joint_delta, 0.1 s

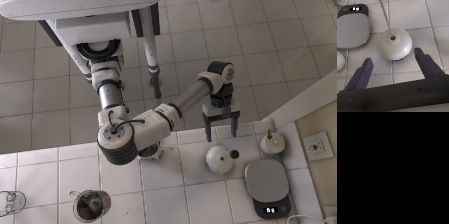R joints -2 114 -88 126 -107 105 -62, 547 357 126, 72 1 -69, 9 -99 7, 79. Torso joints 635. Camera 685 155 924, -29 4 -96, 13 99 0

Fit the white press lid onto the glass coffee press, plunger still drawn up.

R499499498498498498499485
